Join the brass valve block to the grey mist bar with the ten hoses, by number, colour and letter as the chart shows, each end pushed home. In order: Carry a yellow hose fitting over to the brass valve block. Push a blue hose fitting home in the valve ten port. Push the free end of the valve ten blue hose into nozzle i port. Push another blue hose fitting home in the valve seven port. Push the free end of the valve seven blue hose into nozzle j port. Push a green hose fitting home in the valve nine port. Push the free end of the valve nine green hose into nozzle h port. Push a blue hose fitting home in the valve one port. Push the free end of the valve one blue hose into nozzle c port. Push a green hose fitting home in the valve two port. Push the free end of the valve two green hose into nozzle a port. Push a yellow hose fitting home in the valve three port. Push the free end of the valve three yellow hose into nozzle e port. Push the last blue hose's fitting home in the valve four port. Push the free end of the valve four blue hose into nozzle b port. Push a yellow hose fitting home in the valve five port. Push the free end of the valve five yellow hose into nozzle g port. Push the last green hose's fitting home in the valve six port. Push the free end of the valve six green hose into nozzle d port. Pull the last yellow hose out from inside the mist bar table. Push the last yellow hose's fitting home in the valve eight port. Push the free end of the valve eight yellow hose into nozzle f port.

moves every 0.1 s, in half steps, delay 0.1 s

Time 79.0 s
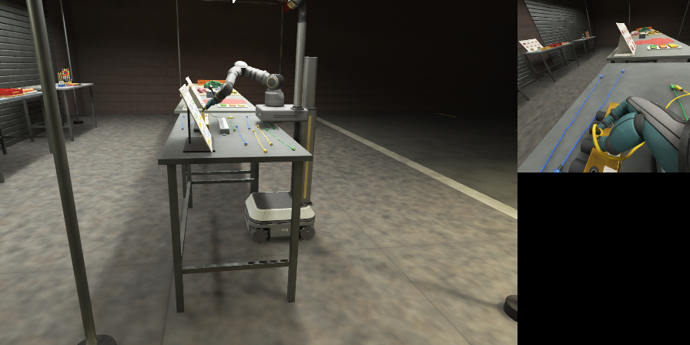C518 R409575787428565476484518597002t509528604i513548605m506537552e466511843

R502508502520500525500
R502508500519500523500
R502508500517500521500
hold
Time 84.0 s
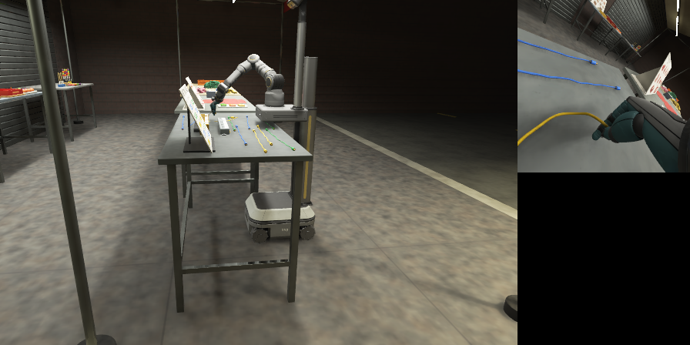C518 R418590847500600501437499577000t507545602i516531601m505540556e489499867

Rt506485503i498519505m500499502
Rt506472503i497530505m500497505
Rt506466502i497536504m500498504
Rt506471503i497530504m500499504
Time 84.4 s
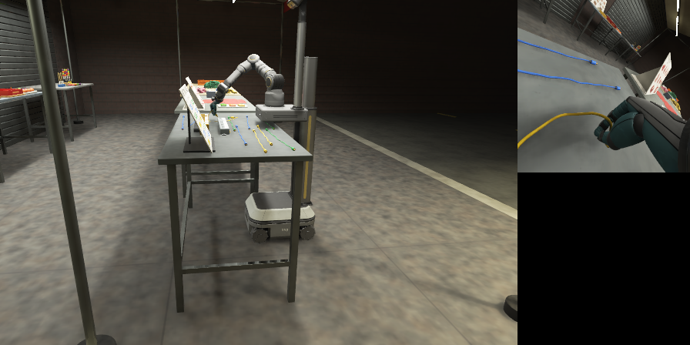C518 R418590847500600501437499577000t507539602i515538602m505538558e489499867

Ri499513500
Rt500496500m500500502
hold
hold
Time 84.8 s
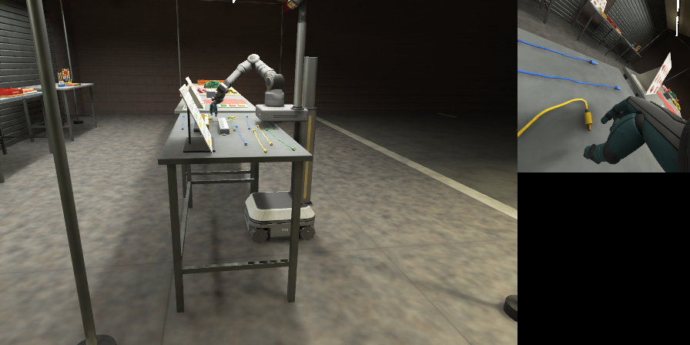C518 R418590847500600501437499577028t513511605i513568605m505537562e489499867

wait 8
R500498500
R498486500
R498472500
R498450500
R500432500
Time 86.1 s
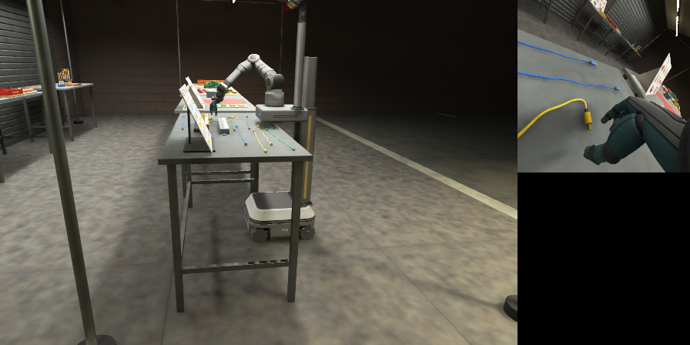C518 R418589847500600501437499577029t513511605i513568605m505537562e489499867

R500418500
R500414500
R500418498
R498424498
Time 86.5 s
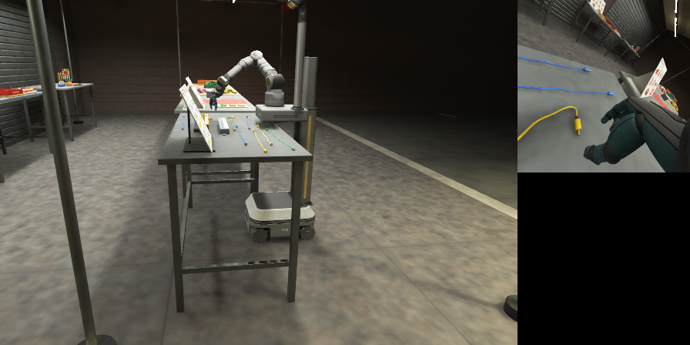C518 R418580847500600501437499577029t513511605i513568605m505537562e494493866

R500438498
R498450500
R500468500
hold
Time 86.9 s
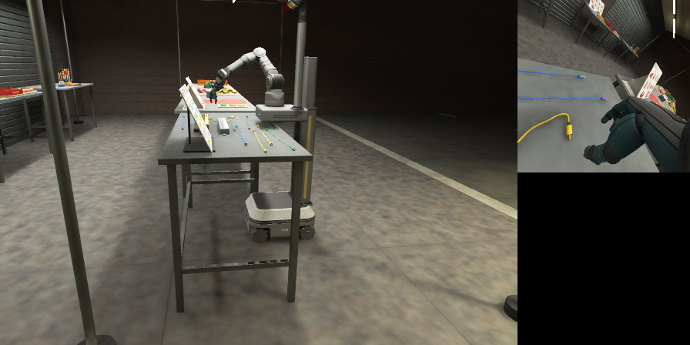C518 R418567847500600501437499577029t513511605i513568605m505537562e498488864

hold
hold
hold
hold
B493506500
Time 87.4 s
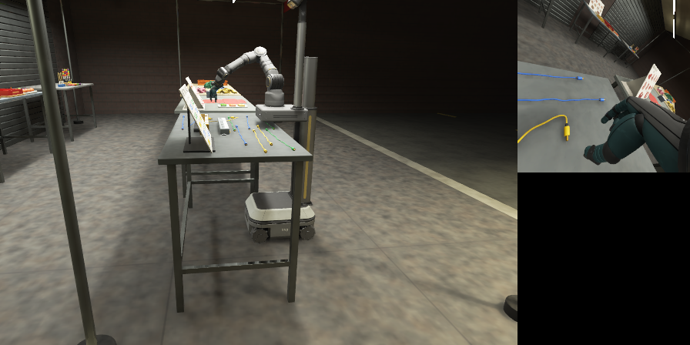C518 R418565847500600501437499577029t513511605i513568605m505537562e499487864

B482516500
B470527500
B462534500
B459537500
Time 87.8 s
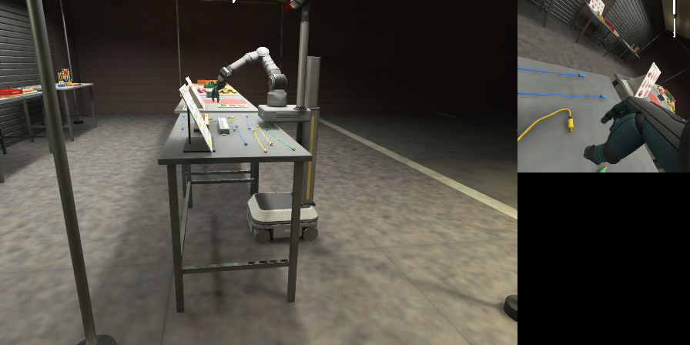C518 R423566844501600501437500577029t513511605i513568605m505537562e506487860

B461535500
B468528500
B480518500
hold
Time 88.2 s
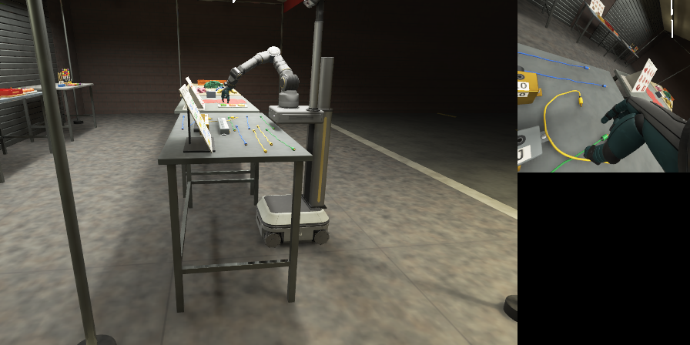C518 R443565831500600501437499577029t513511605i513568605m505537562e523487848

hold
hold
hold
hold
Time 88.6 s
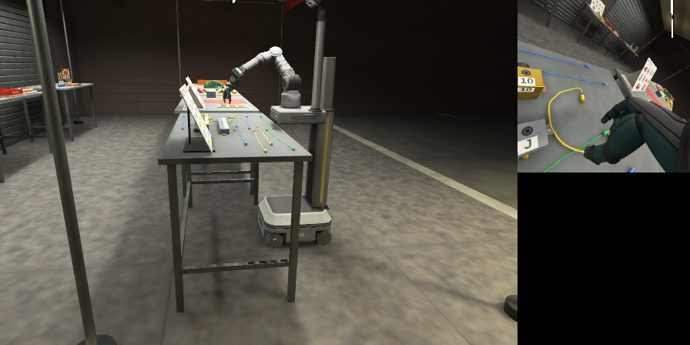C518 R444566830501600501437499577029t513511605i513568605m505537562e525487847

hold
hold
R503492507t500506500i500496500
R507486519500502502500i500490500
R521492550497508510500t500506500i500493500
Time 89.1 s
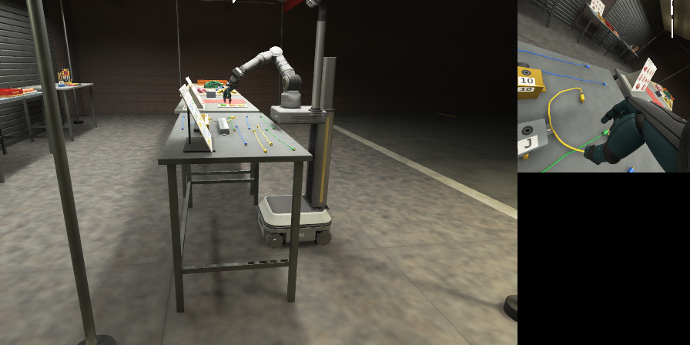C518 R445565830500600501437499577028t513511605i513568605m505537562e526487847

R535506578493516519500t500505500i500495500
R541522591489528533500t500504500i500496500
R542532585486536542500t500501500i500497500
R537538574484542550500t500510498i501488498m500500499
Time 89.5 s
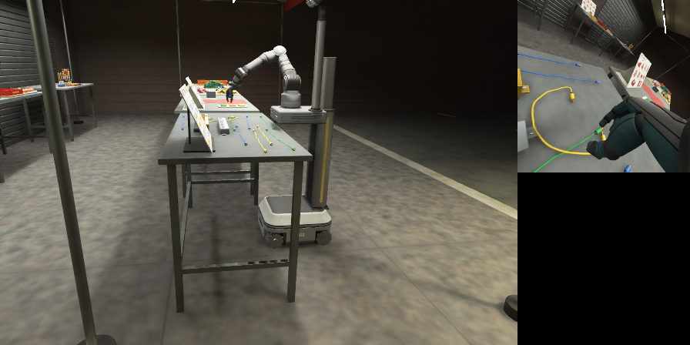C518 R448565839492600499442497581017t513519605i513560605m505537562e534486850

R537542566482544554500t500503499i500497499m501500500e551526534
R535546562482546554500t499500500i500502500e546540543
R533546560482546554500i499505501m500500501e541554549
R530548559481546556500t500498501e537568552
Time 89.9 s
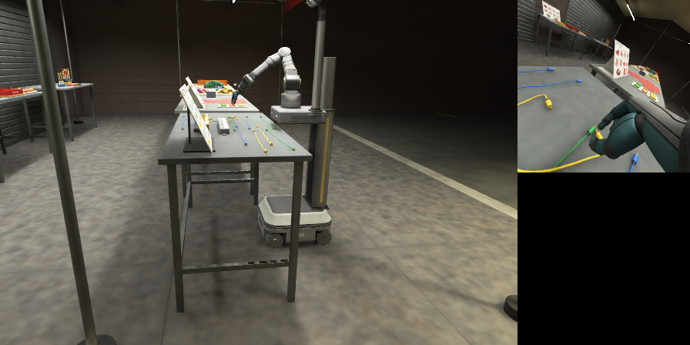C518 R453571851466594495464492593010t513523604i513554605m506537562e542488855

R530550559483546556500e536580554
R530556559483546556500
R531562559484542552500
R528564553488532541500
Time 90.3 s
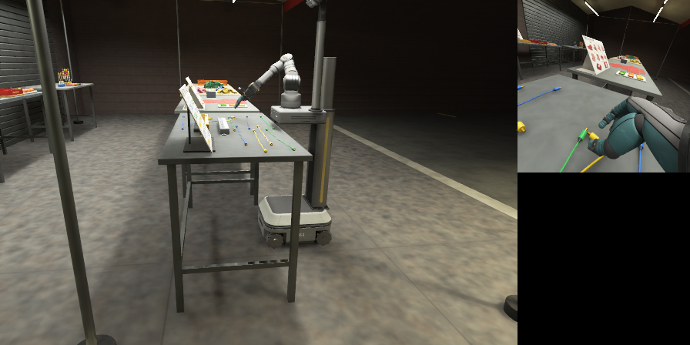C518 R457578860439580498489494599013t513521605i513557605m505537563e548499863

R525562546492520525500
R517552533
R511538522
R504522511500502502500
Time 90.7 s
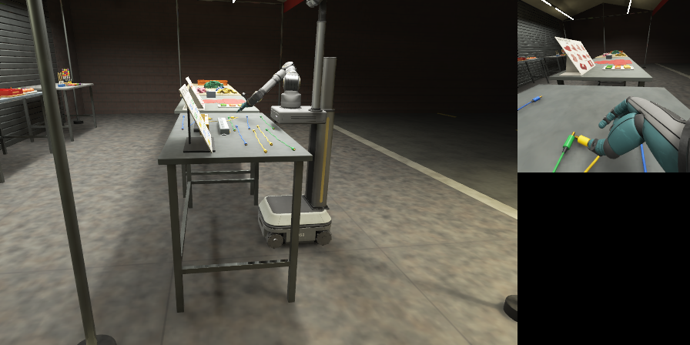C518 R460586867427568503503499600013t513521605i513557605m505537563e552511868

hold
hold
hold
hold
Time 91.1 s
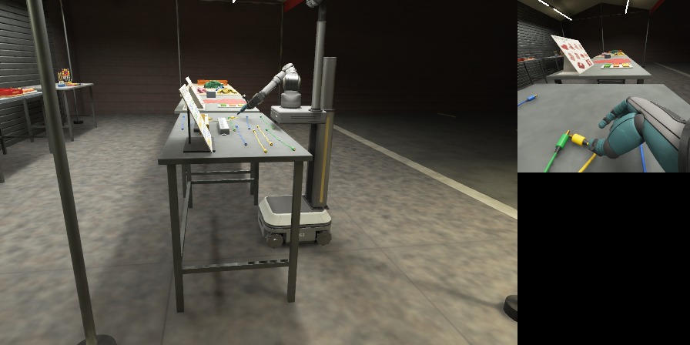C518 R461590869426567504505500600013t513521605i513557605m505537563e552513868

R486506500500502500500
R474512498498504498500e462506500
R460520498498508498500e438506499
R454524497498510498500e430510497
R458528498500510498500e432514496
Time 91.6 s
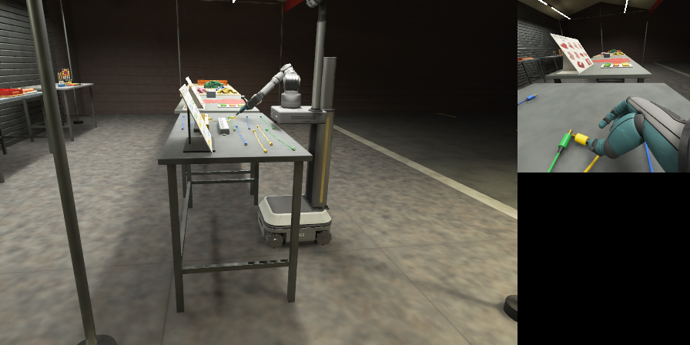C518 R459591869426567505507500600013t513521605i513557605m505537563e548514869

R468530499500508498500e444514496
R478526501e455508493
R486522500e465502493
hold
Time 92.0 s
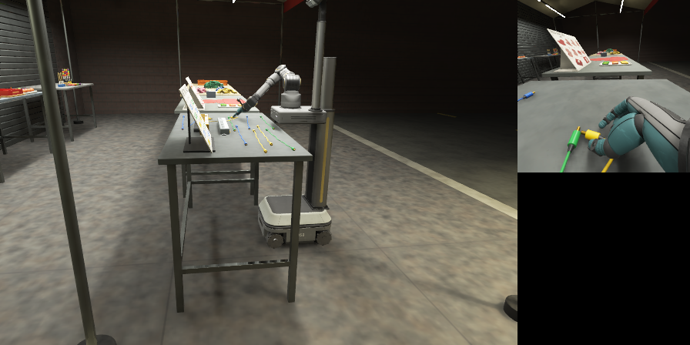C518 R453596869427568508511500599013t513521605i513557605m505537563e539516868

hold
hold
hold
Rt499504500i500497500
Rt499506500i500495500
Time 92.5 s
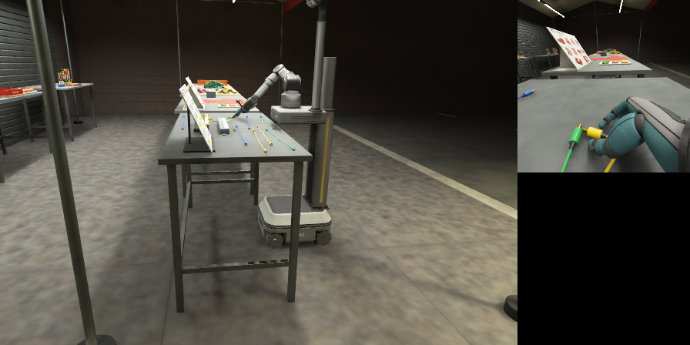C518 R452597869427568508511500599013t513521605i513557605m505537563e536516867

R500502500t499506500i500494500
Rt499506500i500494500
Rt499506500i500494500
Rt499506500i501493500
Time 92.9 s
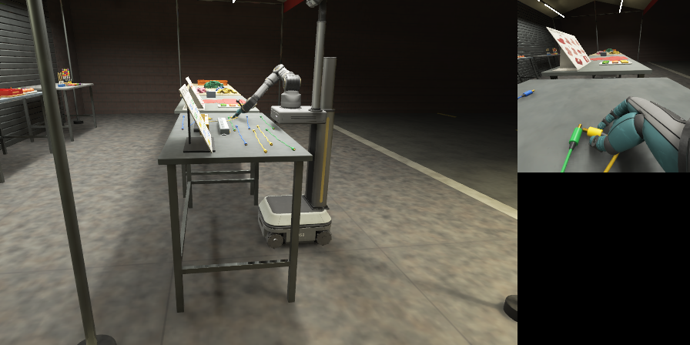C518 R452597869427568508511500599005t514527605i513552606m505537563e536516867

R498504500t500505498i501494498
R498504500t500511496i502489496m500500498
Rt501517493i503484493m500500497
Ri503483493
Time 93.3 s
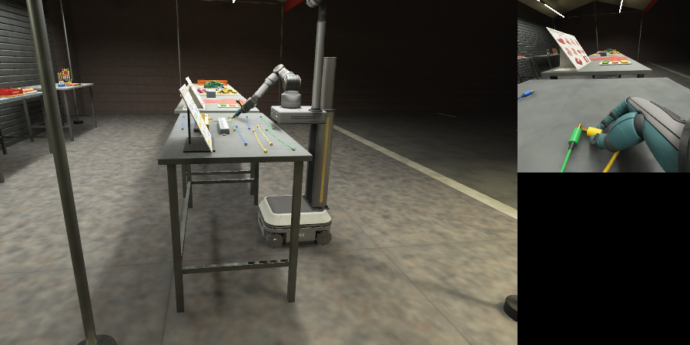C518 R452597869427568508511500599003t514528605i513550606m505537562e536516867

Rt500518493i502482493m500500497
hold
Ri503483493m500500497
hold
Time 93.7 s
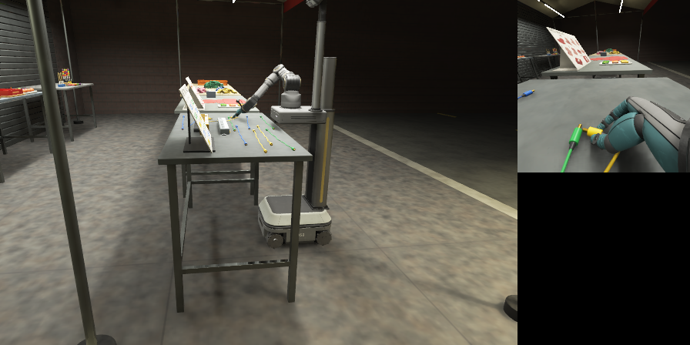C518 R452597869427568508511500599002t514529605i513549606m505537559e536516867

hold
R500500500m500500498
R500496500
R500484500
R498472500t501515495i503485495m500500498
R498460500t501510497i502490497m500500498
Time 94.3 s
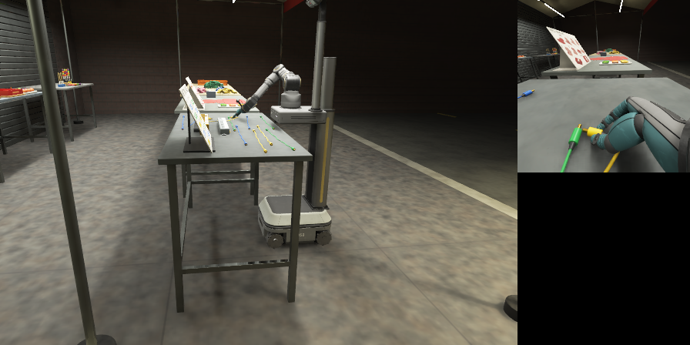C518 R452597869427568508511500599002t513529605i513549606m505537555e537515867

R498458500t501509497i502491497
R498468500i501491497
hold
hold
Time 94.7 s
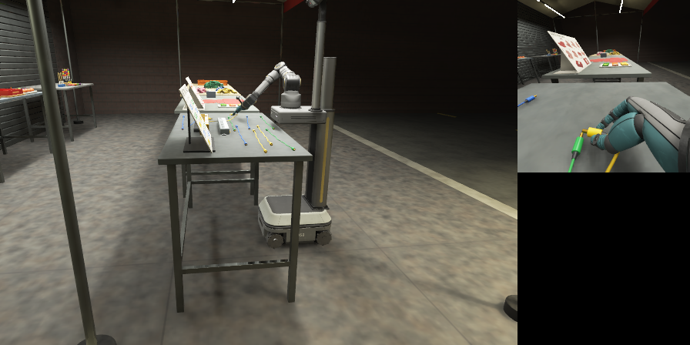C518 R452591870427568508511500599003t513528605i514550606m505537554e538511866

hold
hold
Rt502511497i501490497
Rt502514496i501487495e480474487
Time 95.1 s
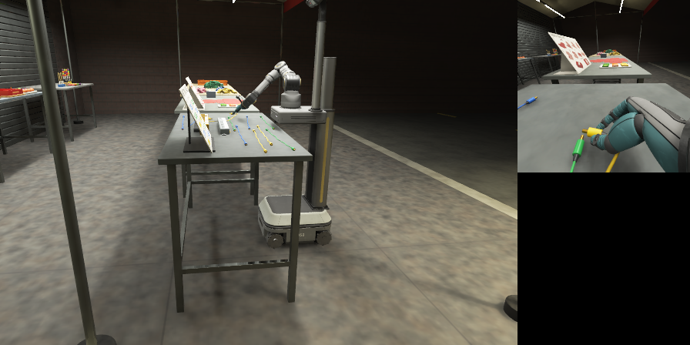C518 R452590869427568508511500599003t513528605i514550606m505537553e539510866

Re462450472
Rm500501499e448432458
Rt502514495i502487495e441430447
R500496500t502516495i502485495e444434443
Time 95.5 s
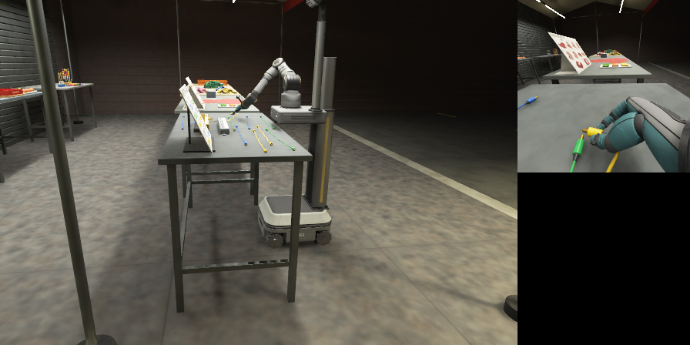C518 R452591869427568508511500599002t513529605i513550606m505538553e534505863

R500484500t502514495i502487495e465442452
R500464498t502517494i503484494e488446460
R501422494506496501500t502514495i503486495e519426452
R501380490512490500500e543402432
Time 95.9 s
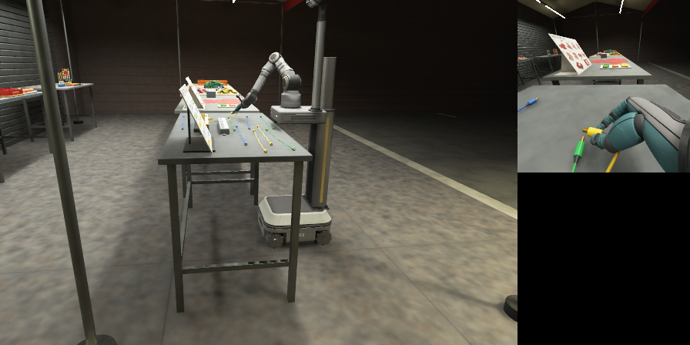C518 R452588869427568508511500599002t514529605i513550606m505538553e528496856

R496350487520480501500i502486495e554388409
R484340485526472500500t502515495i501485494e557390393
R472346488536462501500t502518494i501482493
R463354492544456501500t502514495i502486495
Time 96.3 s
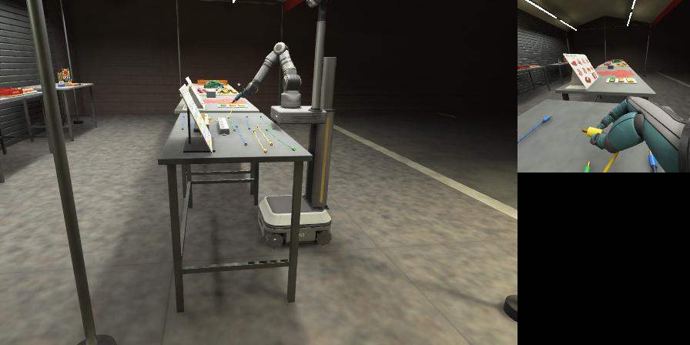C518 R451566868426567507501490600002t514529605i513550606m505538553e535480844

R462364498550450504500
R467372503552448504500
R482380509552446504500t502516494i503484494
R500384516552446504500t502519493i502481492e538472435
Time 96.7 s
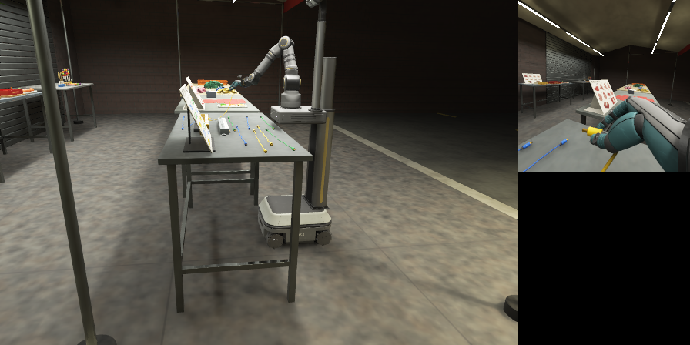C518 R446547867423564505480469593002t514529605i514550606m505538553e542471831

R527386522554446502500t503521491i503478490
R553388524554448502500t503524490i500476488
R586394523555446500500t505526488i500474486
R615400515553446500500t506527487
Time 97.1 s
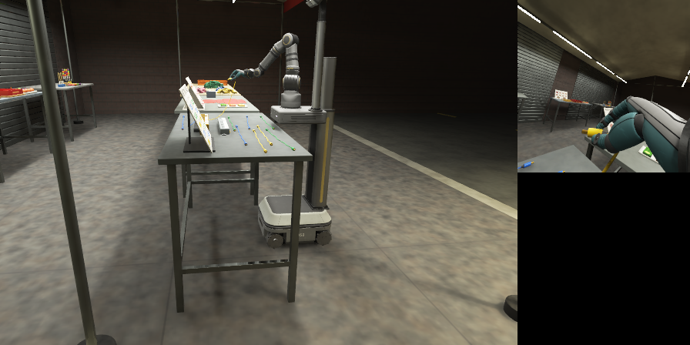C518 R450526871420560502457441568002t512530605i515549606m505538553e548467819

R645410502549444497500t507527487
R666424489549442497500
R659474478549442497500
R630530471548442501500
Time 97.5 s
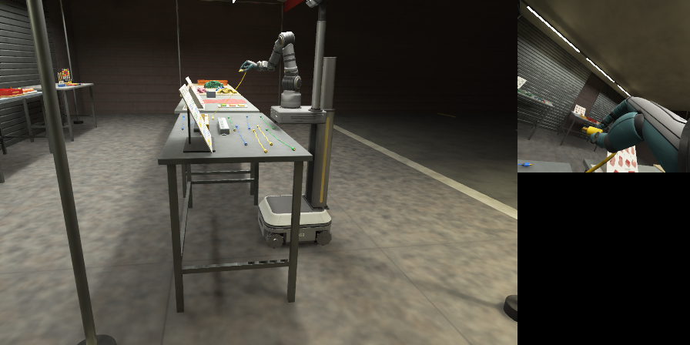C518 R471512872421561497442426534001t516530605i514549606m505538553e540466801

R561582457550442504500
R489610438550442505500t501527487
R416614402552442506500
R368604369554444504500t499526488e554534623
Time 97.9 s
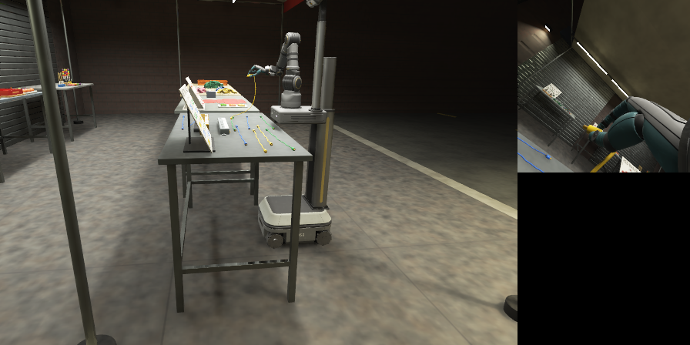C518 R480524865423562489438422496001t518530604i514549606m505538553e550466814

R353588336554444504500e507534598
R358574313554446502500
R384562302552446502500
R412552303552446502500
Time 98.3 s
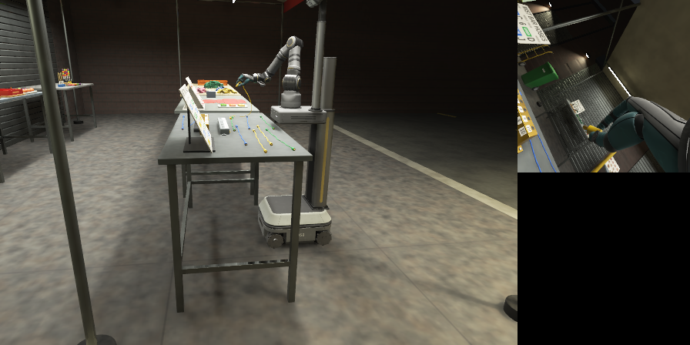C518 R460537842425564485446427458001t518530605i514549606m505538553e556471832

R437546316552446502500e443508518
R446544334554446504500t498526488e437508513
R438542361554446504500
R422542387552444504500
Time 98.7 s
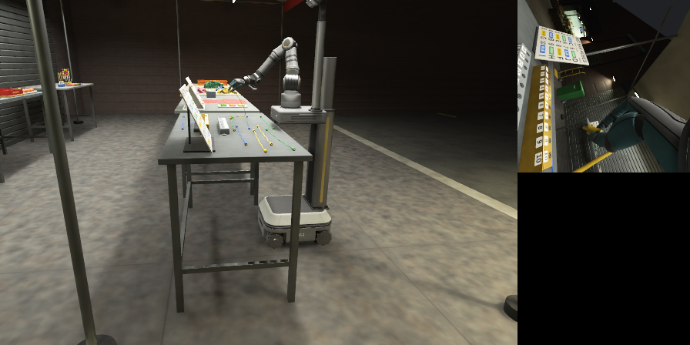C518 R450545814428568483464443426001t517530605i514549606m505538553e548473836

R396542411552446502500
R374546426552446502500
R356550434550450502500
R350556437546454503500e342576474
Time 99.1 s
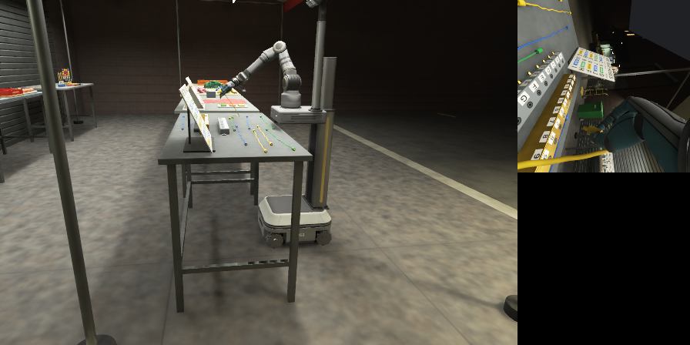C518 R437551801432571481487463408001t517530605i514549606m505538553e533479841

R356572438540460502500e346588459
R374588438534468501500
R412596452526478500500
R450592470518486501500
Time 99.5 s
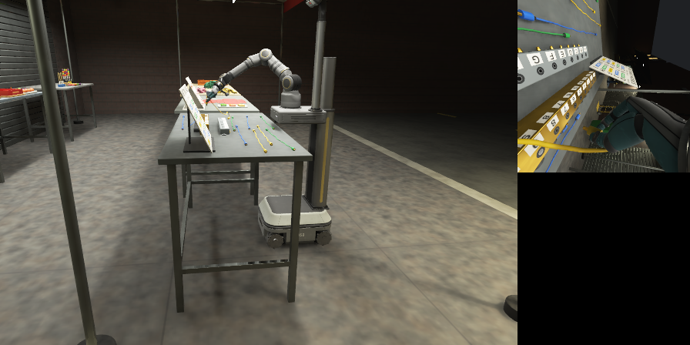C518 R413563790435574482511486402001t516530605i514549606m505538553e509491837

R480572487t498526488i505473486
R495550495
R498528498t498523490i505476488
Rt498516494i503483493
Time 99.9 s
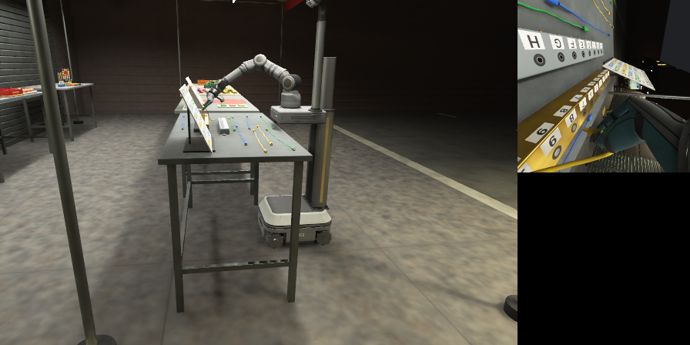C518 R409574788436575483516491402001t514530605i513549606m505538553e501500833

Rt499512496i503486495
hold
Rt501514496
hold
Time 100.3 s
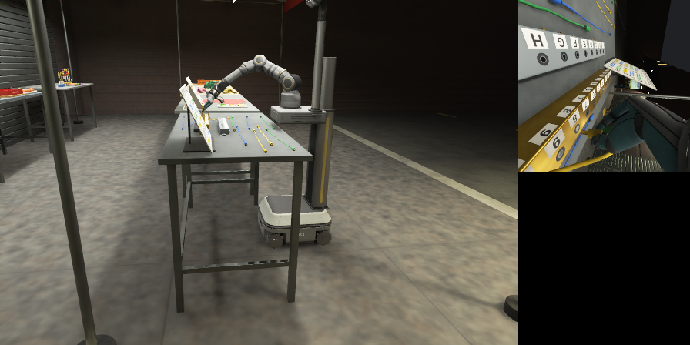C518 R409575788436575483516492402002t511529605i515549606m505538553e500501833

hold
R502504502490500499500t504514495i500487495
R502506502482500497500
R501510504476500496500
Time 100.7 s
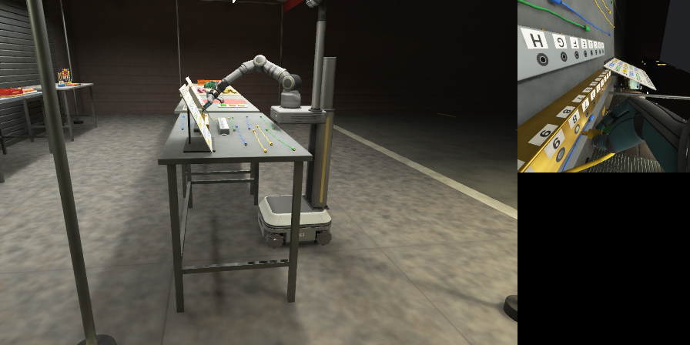C518 R409575787436575482516490402002t511529605i514549606m505538553e500502833

R502508502478500497500
R502510502
R502510500492500499500
R500512500
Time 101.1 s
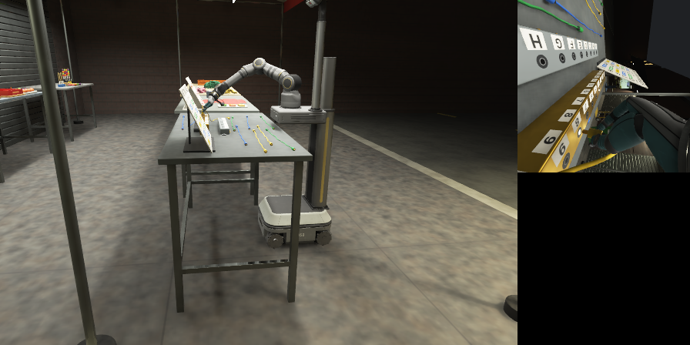C518 R410576788437573474516479403003t512528605i513549606m505538553e500506837

R500516502
R500518502
R500518502t504515495
R500518502t505517494i503484494
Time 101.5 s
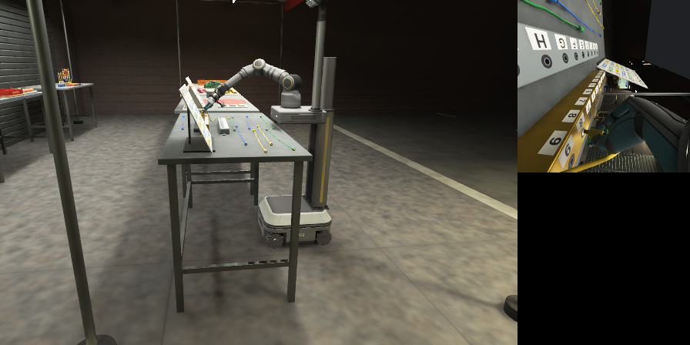C518 R410578788437573473515478404002t512529605i513549606m505538553e499508837

Rt506519493i503482492
Rt502518493i503483492
Rt501517492i503484492
Rt498497502i499504502m500498510
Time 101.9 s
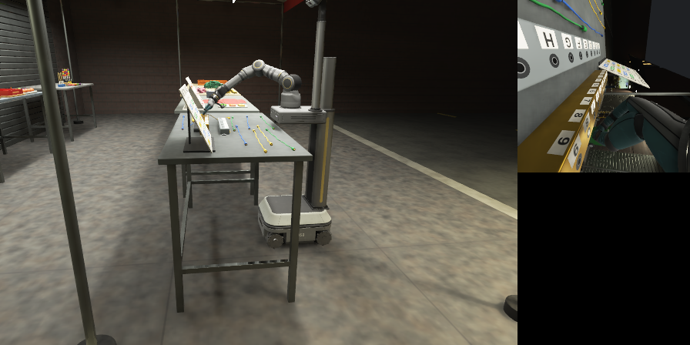C518 R410580788437573474515478404000t514536603i515543604m505538553e499509837

Rt499500502i499501502
Ri499499501
Rt501504499i501496499
Rt502516494i503484494m500501499
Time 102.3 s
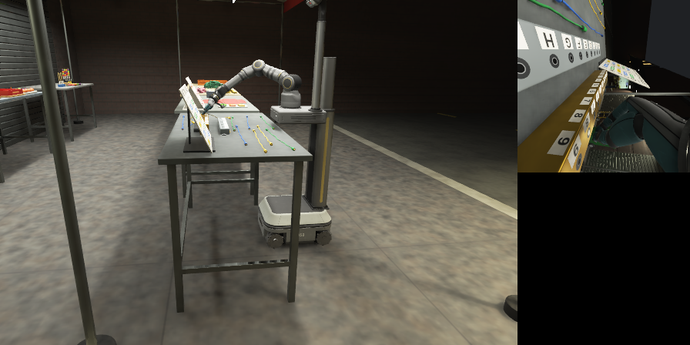C518 R410580788437573474515478404000t512534605i514545606m505536562e499509837

Rt503523489i504478489m500500497
Rt502515494i503485494
Rt502510495i502490495
R500498500t503498499i501501499m500500501
Rt502486500i500513500m500500503
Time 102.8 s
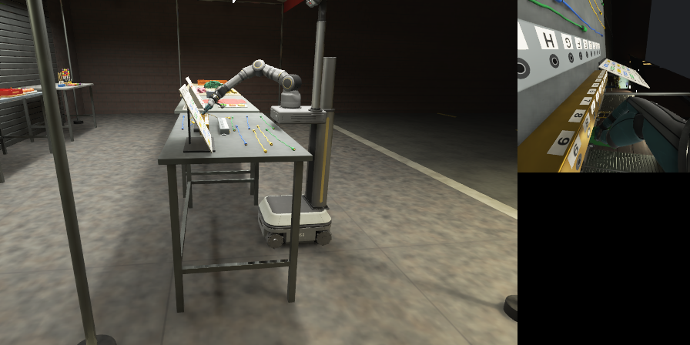C518 R410580788437573474515478404000t511536604i514543605m505536559e499509837

R500496500t501484500i499516501
R502496502
R504494503t500493500i499506500
R506492503
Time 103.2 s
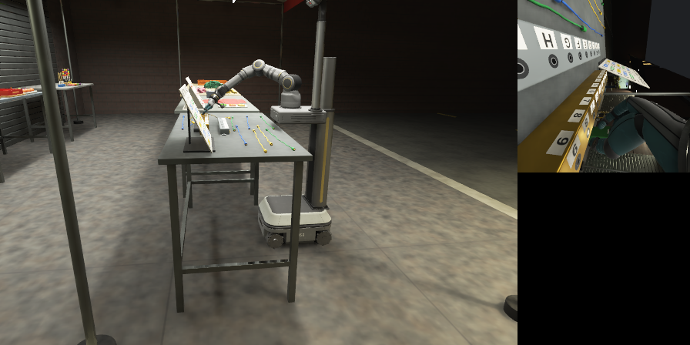C518 R410580788437573474515478404009t512524604i514555606m505536562e499509837

R510488503t500500501
R515476506
R521456509
R523442510i499499500
